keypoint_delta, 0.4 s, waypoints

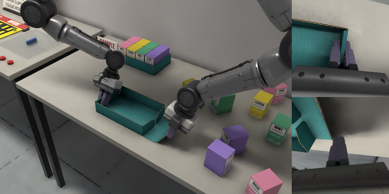R 95 661 655, -29 96 4, 78 26 -57, 0. L -162 685 848, -31 85 -42, -81 0 58, 7. Base. Camera 715, 1 62 79, 100 -1 0

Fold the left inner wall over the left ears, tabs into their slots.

R503499521404439529461496488 L501510502492494495499494490 B500500500
